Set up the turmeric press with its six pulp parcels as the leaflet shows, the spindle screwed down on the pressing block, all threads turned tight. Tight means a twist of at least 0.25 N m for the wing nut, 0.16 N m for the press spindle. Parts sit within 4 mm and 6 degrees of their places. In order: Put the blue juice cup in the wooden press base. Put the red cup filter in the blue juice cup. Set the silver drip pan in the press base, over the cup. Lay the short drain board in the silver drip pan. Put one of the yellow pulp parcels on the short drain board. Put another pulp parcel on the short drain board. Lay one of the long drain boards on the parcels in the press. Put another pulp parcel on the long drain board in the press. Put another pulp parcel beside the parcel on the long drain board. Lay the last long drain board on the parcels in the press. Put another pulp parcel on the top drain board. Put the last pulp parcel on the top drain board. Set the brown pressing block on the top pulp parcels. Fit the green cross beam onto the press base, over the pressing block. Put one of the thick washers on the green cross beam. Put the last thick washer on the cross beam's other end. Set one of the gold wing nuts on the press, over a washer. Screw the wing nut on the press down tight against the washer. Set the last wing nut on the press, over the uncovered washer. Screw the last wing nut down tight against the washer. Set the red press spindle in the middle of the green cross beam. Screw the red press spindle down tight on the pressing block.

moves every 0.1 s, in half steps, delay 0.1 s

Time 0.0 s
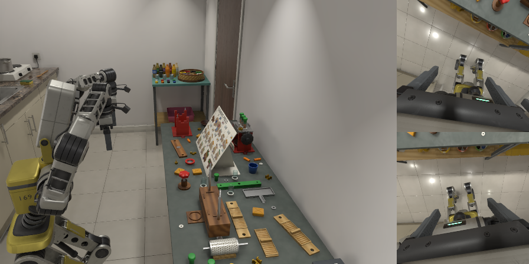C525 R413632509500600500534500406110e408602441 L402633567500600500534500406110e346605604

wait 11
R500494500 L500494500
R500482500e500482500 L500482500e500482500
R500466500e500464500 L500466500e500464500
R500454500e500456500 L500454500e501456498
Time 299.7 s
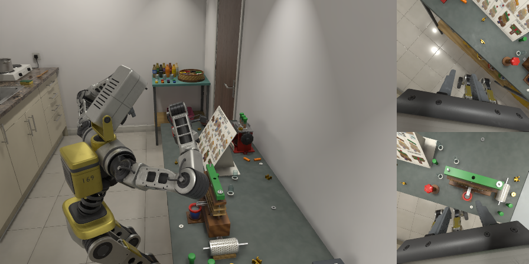C525 R498643510522596519566500425058e504626439 L409643611523595519566500425035e341628627

B500500574
B500500570
B500500566
B500500562
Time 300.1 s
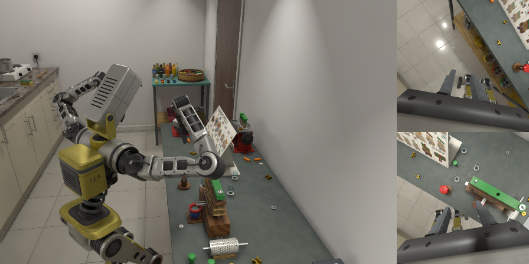C525 R496643532517596524581500441058e517626464 L387643612518595524581500441035e317628612

B500500558
B500500553
B500500548
B500500542
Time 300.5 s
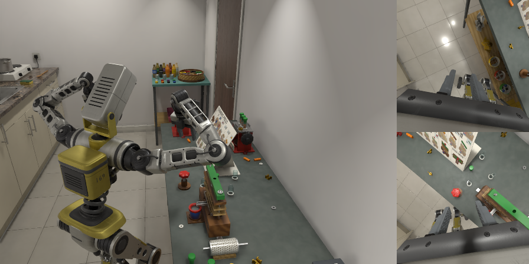C525 R492643547514596526589500454058e522626480 L372643609514595526589500454035e304628601

R499500498 B500500536
B500500530
B500500524
R502500499 B500500518
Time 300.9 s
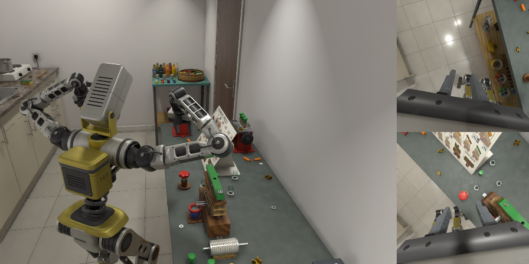C525 R487643556511596527593500464058e525626495 L362643606511595528593500463035e294628589

L503500501 B500500511
B500500505
hold
hold
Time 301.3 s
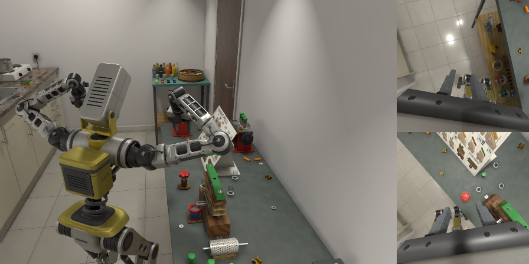C525 R486643559510596528594500466058e525626499 L359643605510595528594500466035e292628585

R523502498498506501497
R548506498498514501496
R576508498496520501497
R595510498496526501500
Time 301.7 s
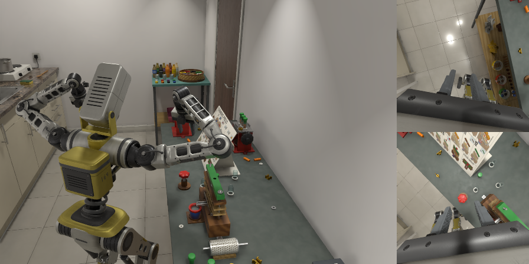C525 R493644559511596526592500460051e526628497 L359643605510595528594500466035e292628586

R605512496494530502497
R607512495494530502500e499518473
R609510495497530503497e497510474
R609510497497532503500e497504480
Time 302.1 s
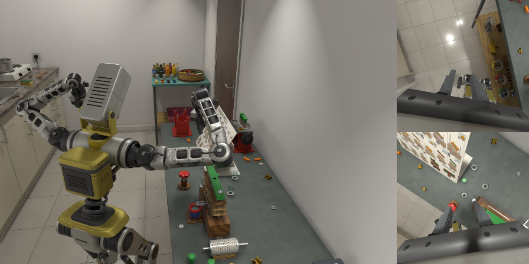C525 R520647558514597519579501438045e526635490 L359643605510595528594500466035e292628586

R609512497494532502497
R607510497496530501500
R607510497497530503497
R607510497497530503500
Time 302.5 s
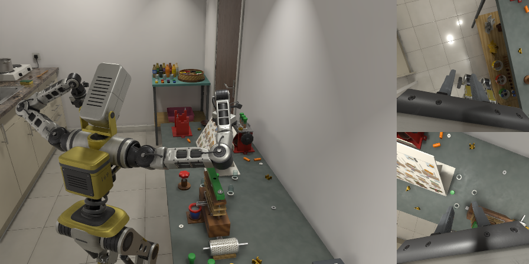C525 R543649557514598512562501422039e526635491 L359643605510595528594500466035e292628586

R607510497496530501500
R607512497496532501500
R606516494497532503500
R603524486499534504500e499476539
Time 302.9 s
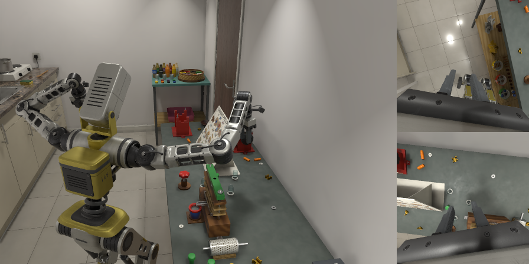C525 R567652555512599506542500409039e527631498 L359643605510595528594500466035e292628586

R593538475499536504500
R581550464499536503500
R561564452499534503500
R545574443499534504500
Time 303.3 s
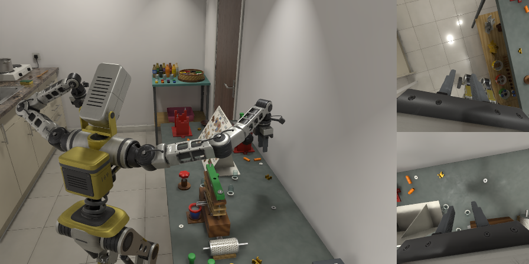C525 R584664547509600501516500401039e527631502 L359643605510595528594500466035e292628586

R535580438499532504500
R526582437499530504500
R522582437501530504500
R522584437502530506500
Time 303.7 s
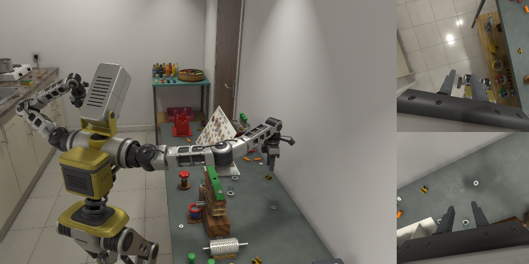C525 R590680535506600500495500400039e527637498 L359643605510595528594500466035e292628586

R523586439500530506500
R520586444500530506500
R514580461501528504500
R508574480501522502500
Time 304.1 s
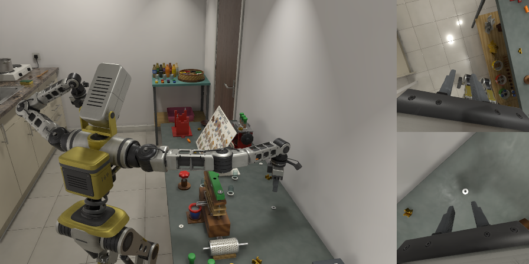C525 R595699522501600499472500404039e528642494 L359643605510595528594500466035e292628586

R502556493501512502500
R502534499
R500514500
R500504500
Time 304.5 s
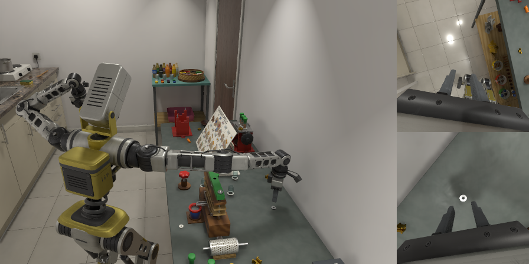C525 R595710520500600500464500407039e528646496 L359643605510595528594500466035e292628586

hold
hold
hold
R500518500
R501538497
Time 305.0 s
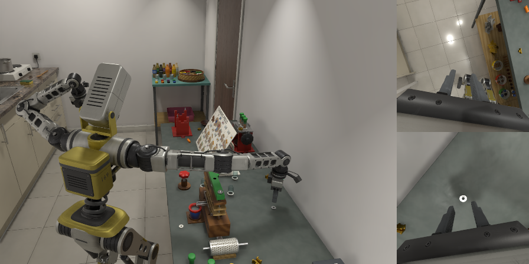C525 R595710520500600500464500407039e528646497 L359643605510595528594500466035e292628586

R503550497
R503552497
R501542497
R500526500
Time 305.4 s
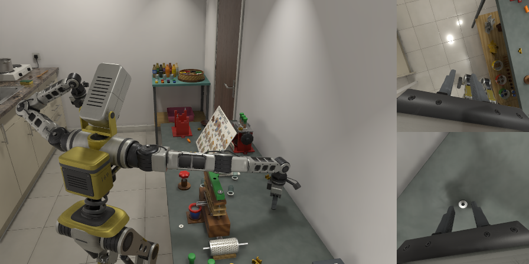C525 R596721520500600500465500407039e528650501 L359643605510595528594500466035e292628586

R500512500
hold
hold
R500500500500500500496
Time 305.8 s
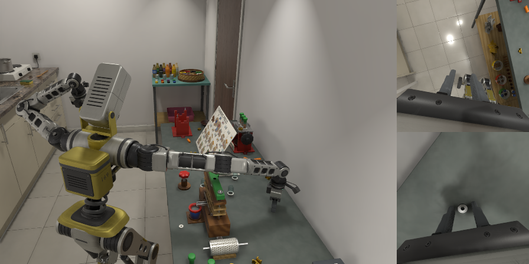C525 R596723520500600500464500407039e528651501 L359643605510595528594500466035e292628586

hold
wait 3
R500500500500500500496
hold
R500500500500500500496
